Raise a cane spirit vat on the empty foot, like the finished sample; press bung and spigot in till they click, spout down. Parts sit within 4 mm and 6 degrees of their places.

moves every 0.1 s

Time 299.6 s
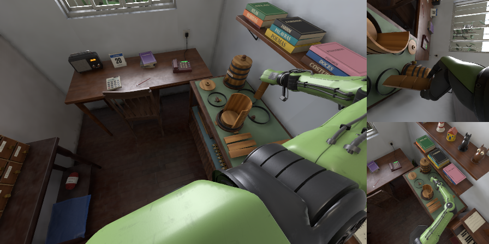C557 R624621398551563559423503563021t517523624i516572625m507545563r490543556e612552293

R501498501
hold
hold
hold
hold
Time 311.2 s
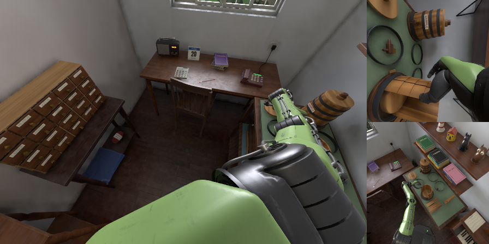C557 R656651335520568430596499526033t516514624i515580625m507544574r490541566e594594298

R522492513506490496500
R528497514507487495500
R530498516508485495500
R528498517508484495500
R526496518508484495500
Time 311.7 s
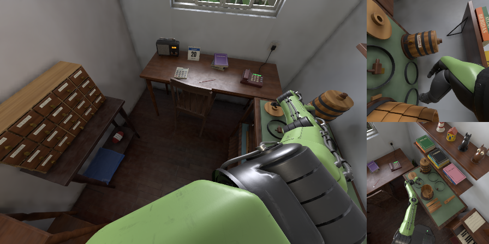C557 R672649344543574448586485550033t516514624i515580625m507544574r490541566e598590295

R523494518507483496500
R521493519507483496500
R518493519507483497500
R515492518507483497500
R512491518507483497500
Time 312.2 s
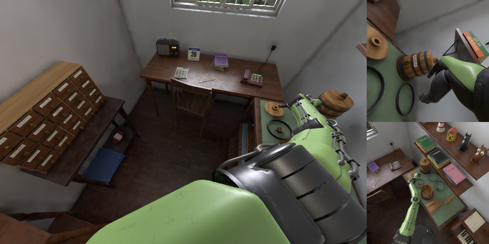C557 R682645355560576474565473571033t516514624i515580625m507544574r490541566e603587291

R508491518507483498500
R506490518507483499500
R503491517506483500500
R500492516506483501500
R497492515506483502500
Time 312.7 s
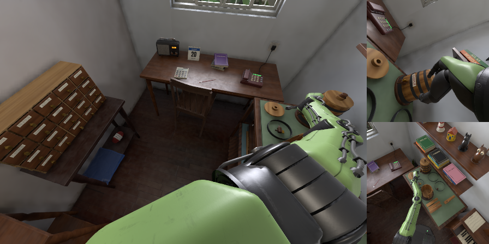C557 R684641366563577504539464585033t516513624i515580625m507544574r490541566e607583287

R494492512505482503500
R491493510504482504500
R489496508504483506500
R487498505503484508500
R485500501502484509500
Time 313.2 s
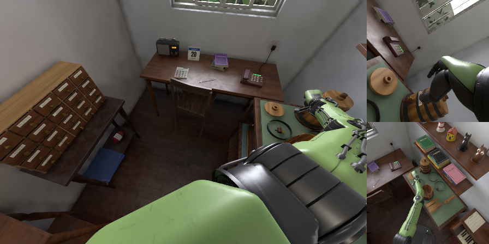C557 R678638371549582528514460591033t516514624i515580625m507544574r490541566e610578284

R484502496500486510500
R485505491499488510500t499500500
R487506489498490509500
R491506490498493507500
R494504493499496505500
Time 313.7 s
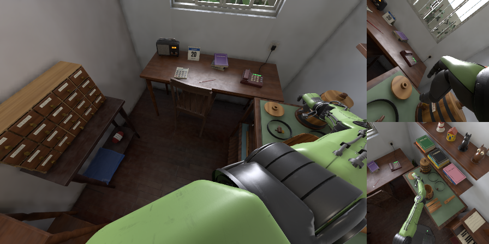C557 R671641367530589534503463593033t515513624i515580625m507544574r490541566e613576282

hold
hold
hold
B505500500
B517500499
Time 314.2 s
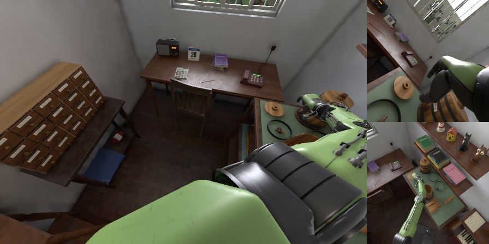C557 R670642367528589534503463593033t515513624i515580625m507544574r490541566e612576282

R499500501499500500500 B532500498
R498501504 B541500498
B541500499
B531500499
B515500499
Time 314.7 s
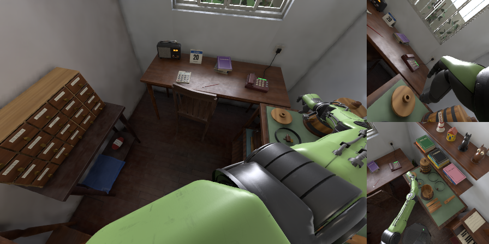C558 R671642366529590533503465594033t515513624i515580625m507544574r490541566e614575278

B503500492
B499500476
R502499497 B499500458
B499500445
R501501501 B500500437
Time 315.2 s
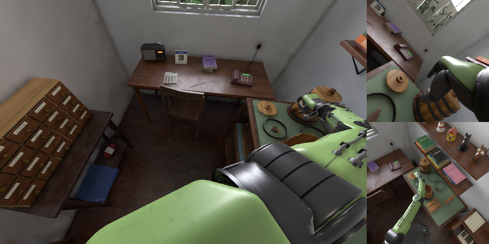C557 R671642366529590533503464593033t515513624i515580625m507544574r490541566e612575283

B500500435
R501499498 B500500438
B500500445
B500500458
R497500502 B500500475
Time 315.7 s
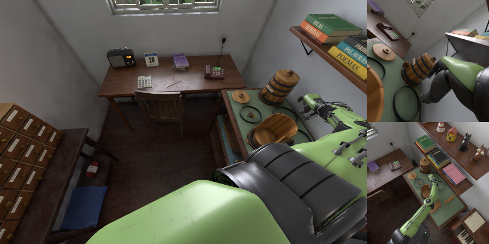C557 R671641366528590534503464593033t515513624i515580625m507544574r490541566e612575283

hold
R498499502
R498499502
hold
R500500499
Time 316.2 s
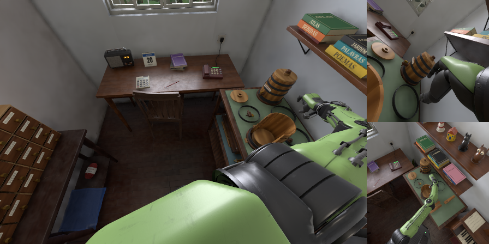C557 R670641367528590534503464593033t515513624i515580625m507544574r490541566e613575281

hold
hold
hold
R499503500e500503500
R500510500e500511500
R500518500e500519500
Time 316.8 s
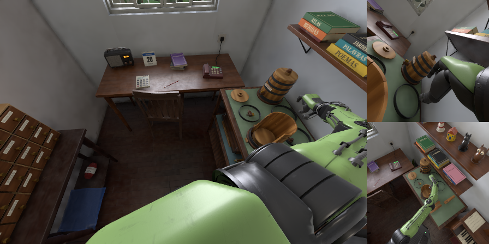C557 R670641367529590534503464593033t515513624i515580625m507544574r490541566e613574281

R500523500e500523500
R500523500e500523500
R500520500e500520500
R500512500e500514500
R500504500
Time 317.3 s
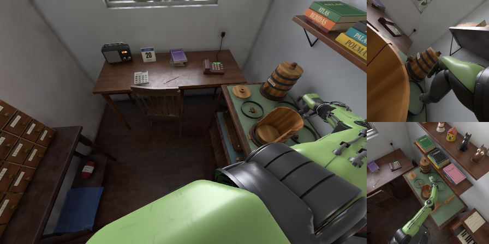C557 R670641367528590534503464593033t515513624i515580625m507544574r490541566e613575281

hold
hold
hold
hold
R497505494499498503500
R495510486497496505500
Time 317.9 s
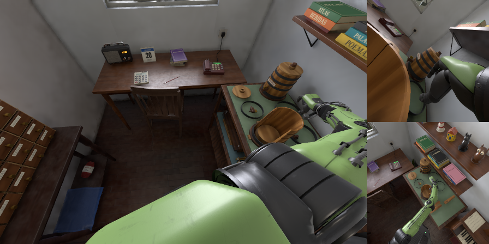C557 R670642366527590533502465594033t515513624i515580625m507544574r490541566e613575281

R494515476495496508500
R493520468493496510500
R493525461492497511500
R494527456491498511500
R496527454491500509500
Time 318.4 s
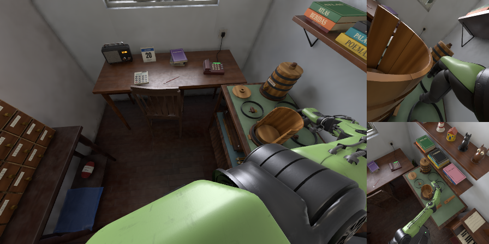C557 R666654347508597522502477597033t515513624i515580625m507544574r490541566e614577275

R496527454491501508500
R494526454491501508500
R492526454492500507500
R489524454492499507500
R484521454493497508500
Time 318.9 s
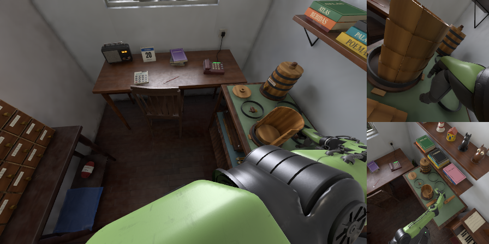C557 R661668321494600507504493600033t515513624i515580625m507544574r490541566e615580265

R479516459494494509500
R477510466495492508500
R480505475497492507500
R486501485498494505500
R492499493499497503500
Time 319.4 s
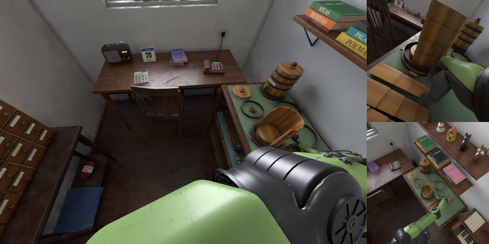C557 R651674305480598498492501600033t515513624i515580625m507544574r490541566e616581258

hold
hold
hold
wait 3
R499505500500501498500t500502500i500498500
R499510501500502496500t501508499i501493499m500500499r500500499
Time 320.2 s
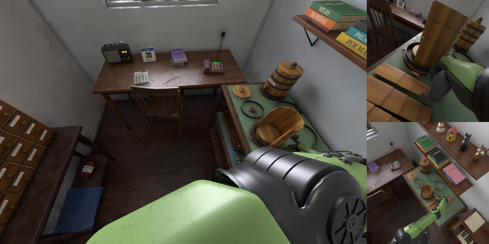C557 R650674304480598497492501600033t515514624i515580625m507544574r490541566e616581258

R499513501500501494500t500502500i500498500m499500500r500499500
R499514500501500493500t501508499i501492499m500500499r500500499
R498513499501500494500t500500501i500501501m500500501r500500501
R499510500501500495500t500505500i500494500m500500499r500500499
R499507500500500496500t499497501i499503501m500500501r500500501
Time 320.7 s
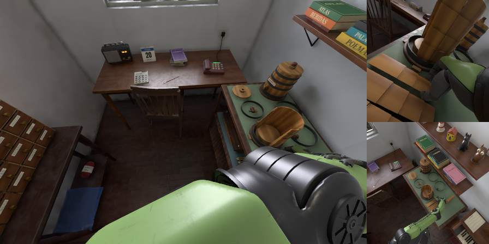C557 R650681304490600498493501600024t515520624i516574626m506544574r490540566e615583256

R499505500500501497500i499502500
R499503500
Rt500499500
R500501500i500502500
hold
Rt500505500i500496500
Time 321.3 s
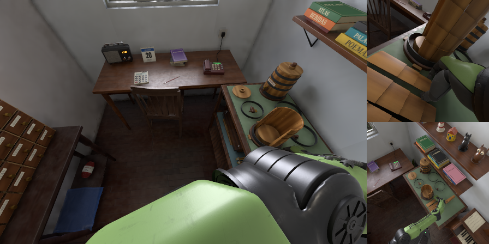C557 R650683304493600499494501600026t515518625i515574625m506544575r490540567e615584255

Rt500506500
Ri500496500
Rt500501500i500499500
Rt501504499i501496499m500500498r500500498
Rm500500497r500500497
Rt500505499i500495499m500500497
Rm500500497r500500497
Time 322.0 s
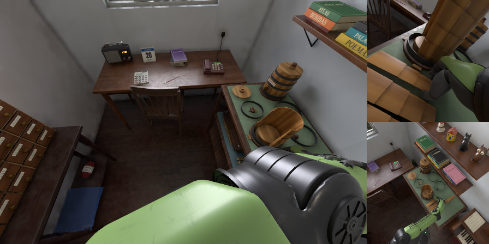C557 R650683304493600499493501600022t515522624i515573625m506544571r490540563e615584255

hold
Rm500500497r500501498
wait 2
R500496499e500495500
R500488499e500488500
R500480499e501480500
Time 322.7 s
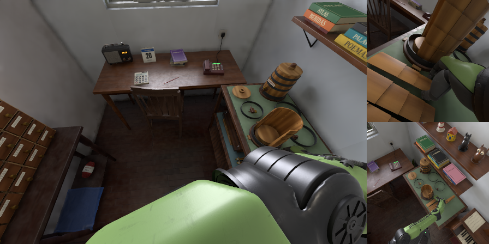C557 R650683304493600499493501600022t515522624i515573625m506544568r490541561e615584255

R499474499e501475501
R499470500e502473502
R499472500e501475502
R499476499e500478500
R499478499e500479499
